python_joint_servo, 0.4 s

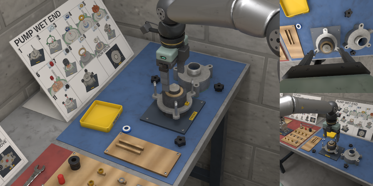R joints 43 22 21 87 -8 73 -21, 506 -243 998, 0 0 -100, 0 -100 0, 88. Torso joints 404. Camera 71 607 1714, 43 -65 -62, -87 -49 -8
arm.servo_j([0.750, 0.385, 0.361, 1.516, -0.140, 1.267, -0.368])
arm.gripper.move(0.088)
torso.move(0.404)

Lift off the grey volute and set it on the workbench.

arm.servo_j([0.745, 0.408, 0.352, 1.578, -0.148, 1.183, -0.361])
